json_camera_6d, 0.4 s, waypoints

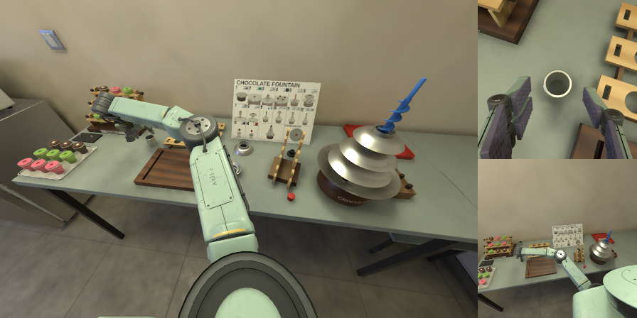R -451 -127 755, -12 18 98, 98 -15 14, 60. Base. Camera 551, 0 -70 -71
{"arm": {"position": [-0.451, -0.127, 0.755], "rotation": [-0.170, -0.973, 0.158, 0.978, -0.147, 0.144], "gripper": 0.060}, "base": [0.000, 0.000, 0.000]}

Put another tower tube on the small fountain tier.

{"arm": {"position": [-0.456, -0.103, 0.813], "rotation": [-0.169, -0.973, 0.156, 0.978, -0.146, 0.146], "gripper": 0.060}, "base": [0.000, 0.000, 0.000]}
